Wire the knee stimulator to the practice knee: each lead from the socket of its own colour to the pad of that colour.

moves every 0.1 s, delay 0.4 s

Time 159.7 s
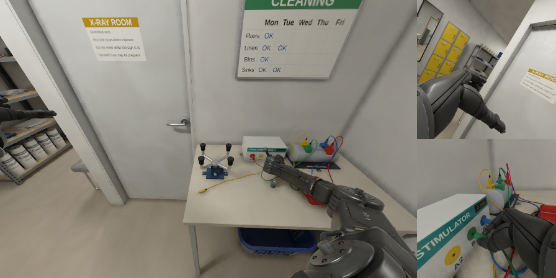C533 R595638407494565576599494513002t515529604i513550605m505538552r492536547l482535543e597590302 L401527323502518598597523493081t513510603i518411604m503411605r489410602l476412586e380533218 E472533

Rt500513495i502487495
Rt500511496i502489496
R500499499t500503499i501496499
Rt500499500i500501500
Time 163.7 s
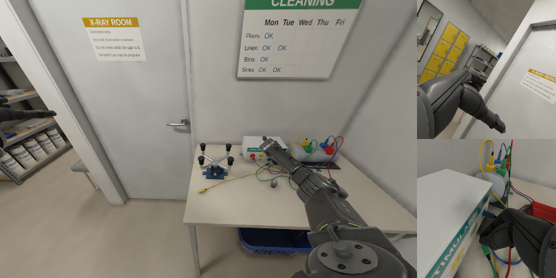C533 R595641409490587547599513496000t512533604i515542605m506537557r492535551l482534546e584590314 L401527323502518598597523493081t513510603i518411604m503411605r489410602l476412586e380533218 E472533

Rt500503499i500497499
Rt500499499i499502500m500500501r500500501l501500501
Rt500492500i499511501m500500503r500500502l500500501
Rt500488500i498516500m500500505r499501503l500500501
Rt500489500i498516500r499500503l500500501
Rl500500501
Ri499504499l500500501
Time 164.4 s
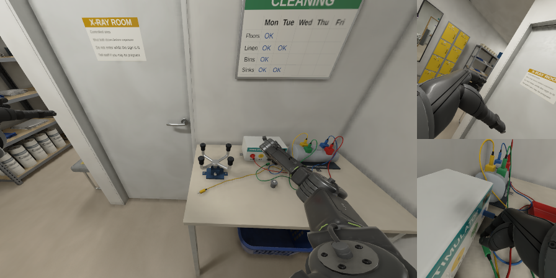C533 R595641409490587548599513496000t512531604i515543606m506537559r492535552l482534547e584590314 L401527323502518598597523493081t513510603i518411604m503411605r489410602l476412586e380533218 E472533

Ri500501500r500499501l500500501
Rt500500501l500500501
hold
R500496499
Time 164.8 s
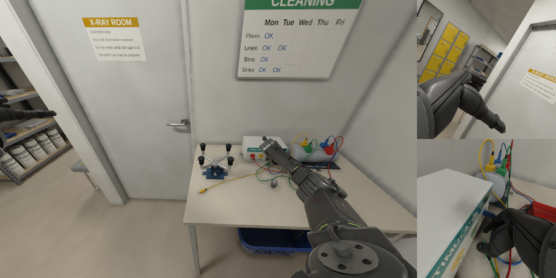C533 R595641409490587548599513496015t512520604i513558605m506537563r491535554l482534548e584590314 L401527323502518598597523493081t513510603i518411604m503411605r489410602l476412586e380533218 E472533

R501484498502500500500
R503470496506500501500
R510457491518500504500e542483476
R518448486528500506500e559468462
R532441477530500507500
R543437469522499505500
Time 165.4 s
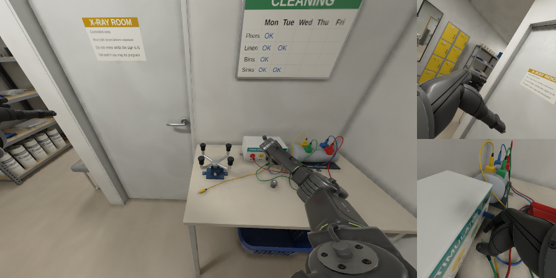C533 R595638409490587549599514496015t512520605i513559606m506537563r491534555l482534549e586589313 L401527323502518598597523493081t513510603i518411604m503411605r489410602l476412586e380533218 E472533

R555443463501499501500
R563453460481498497500
R570468458472499495500
R574480456473499495500
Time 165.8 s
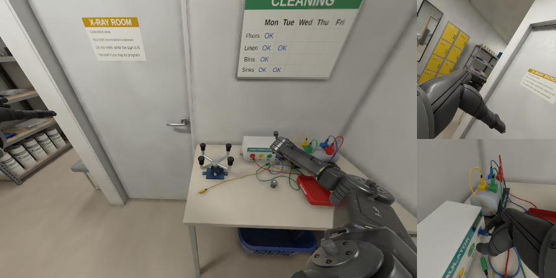C533 R604622404486569571598519500015t512520605i513559606m506537563r491534555l482534549e605575301 L401527323503518598597523493081t513510603i518411604m503411605r489410602l476412586e380533218 E472533

R572490458482500496500
R564495462490501498500
R545497472495501499500
hold
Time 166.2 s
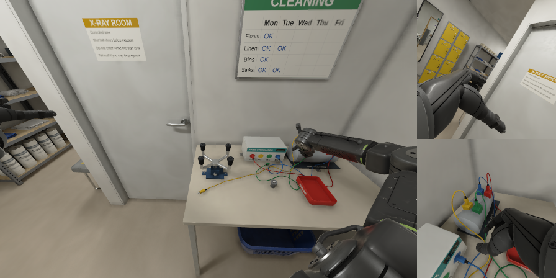C533 R624611392488582555599516498015t512520605i513559606m506537563r491534555l482534549e610547296 L400528323502518598597523493081t513510603i518411604m503411605r489410602l476412586e380533218 E472533

hold
hold
hold
hold
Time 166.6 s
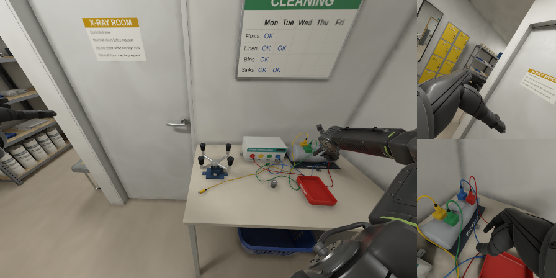C533 R640611383489587548599514497015t512520605i513559606m506537563r491534555l482534549e609539294 L401527323502518598597523493081t513510603i518411604m503411605r489410602l476412586e379533218 E472533

B501501500
B506505504
B515513510
B526522517
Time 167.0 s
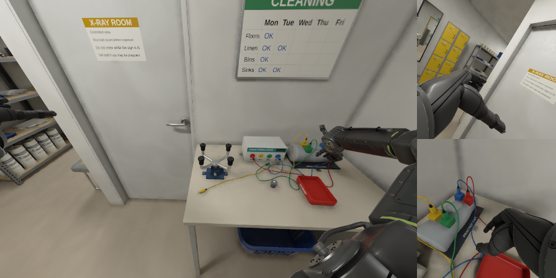C533 R641610382490587547599514496015t512520605i513559606m506537563r491534555l482534549e610539293 L401528323502518598597523493081t513510603i518411604m503411605r489410602l476412586e380533218 E472533

B536531522
B543538527
B547542530
B548543531
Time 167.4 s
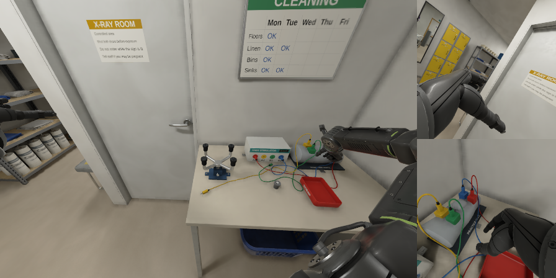C533 R639611382489587548599514496015t512520605i513559606m506537563r491534555l482534549e607539294 L400527323502518598597523494081t513510603i518411604m503411605r489410602l476412586e377534219 E472533

B547542530
B543538527
B536531523
B527523517
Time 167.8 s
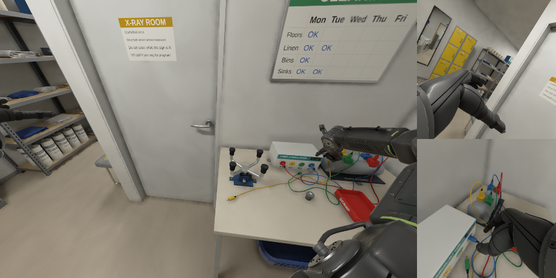C533 R641610382490588547599513496015t512520605i513559606m506537563r491534555l482534549e610539293 L400528323502518598597522493081t513510603i518411604m503411605r489410602l476412586e380533217 E472533

B516514511
hold
hold
hold
